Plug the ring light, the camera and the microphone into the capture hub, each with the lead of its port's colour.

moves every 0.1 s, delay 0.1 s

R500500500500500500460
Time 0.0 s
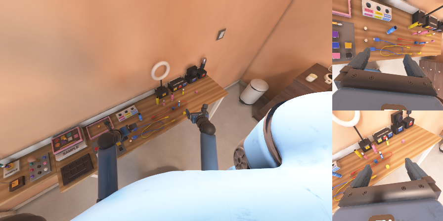C558 R540680363491553584599499511094e540650234 L435682328510580560586463534094e440653216

R495500501500498500460
R487501502499494500460
R476502504498489500500
R466502506497484499500
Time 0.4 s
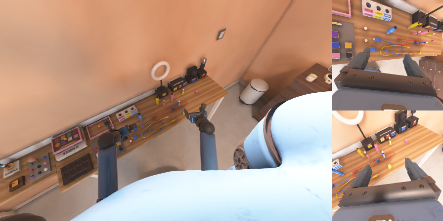C558 R536680364486554583598499518089e540650235 L435682328510580560586463534094e440653216

R458503507496480499460
R452504508496477499467
R450503508496476499500
R450503507496476498500
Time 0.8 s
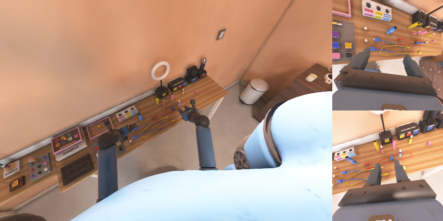C558 R517682367463559572588499547034e542652243 L435682328510580560586463534094e440653216

R453503506497478498500
R459503506497480498500
R468502504497484498500
R477501503498488499500
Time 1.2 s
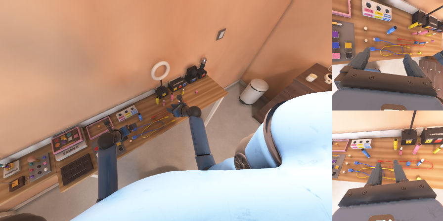C558 R498683370445564554569499572034e542653257 L435682328510580560586463534094e440653216

R487501501499493500500
hold
hold
hold
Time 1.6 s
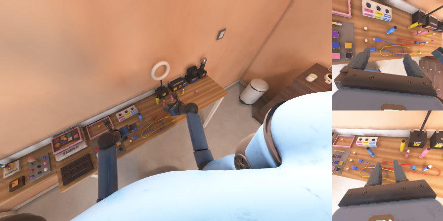C558 R493684370441565548563500578034e541653263 L435682328510580560586463534094e440653216

hold
hold
B502496501
B504488504
B507480506
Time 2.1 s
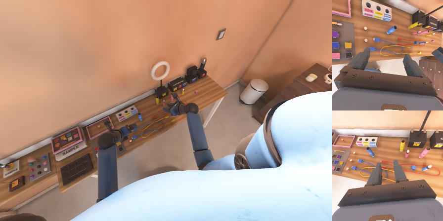C558 R493684370441565548563500578034e541653264 L436682329510579560586463534094e441653217

B510473508
B514466510
B516460513
B518454514
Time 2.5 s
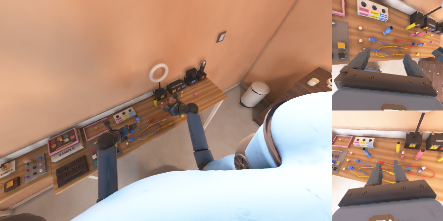C557 R493683370441565548563500578034e541653264 L436682329511579560586463534094e441653217

B520449516
B521446517
B523442518
B524439519
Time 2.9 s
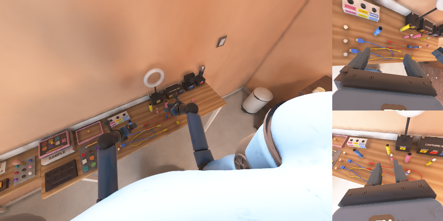C558 R493684370441565548563500578034e541653263 L436682329510579560586463534094e441653216

B525437520
B525436520
B526435520
B525436520
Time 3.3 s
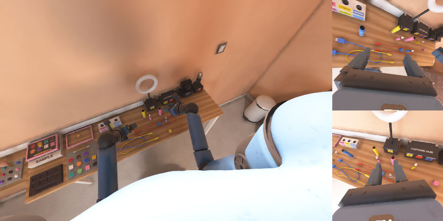C558 R493684370441565548563500578034e541653263 L435682328510580560586463534094e440653216

B524438520
B523441519
B522444517
B521448516
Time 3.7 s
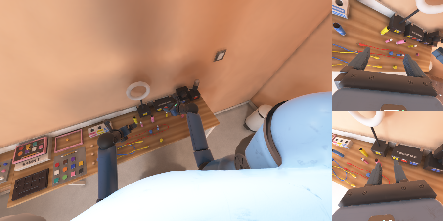C558 R493684370441564548563500578034e540653263 L435682328510580560586463534094e440653216

B519453515
B516459513
R498499499 B513465511
B511472509
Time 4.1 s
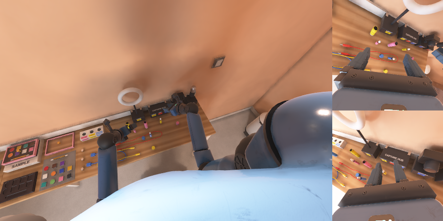C558 R493684370441565548563500578034e540653262 L435682328510580560586463534094e439653215

B508478507
B505486505
B502493502
hold
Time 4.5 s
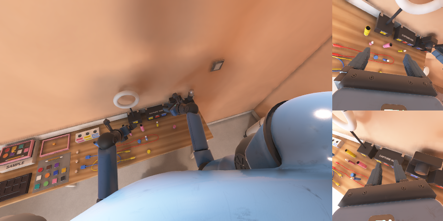C558 R493684370441564548563500578034e540653263 L435682328510580560586463534094e439653216

hold
hold
hold
hold
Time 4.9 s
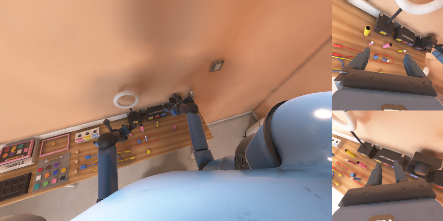C558 R493683370441565548563500578034e541653264 L436682329510579560586463534094e441653217

hold
R500503500 L501503500
R500509500e500509500 L500509500e500509500
R499517499e500518500 L499517499e500518500
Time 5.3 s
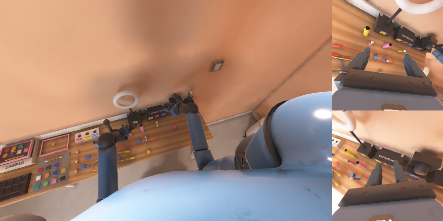C558 R493684370441565548563500578034e540653263 L435682328510580560586463534094e440653216

R499523499e500522500 L499523499e500522500
R500525500e500521500 L500525500e500521499
R501523500e500521500 L500524500e500520499
R501520500e500520500 L500521500e500520500
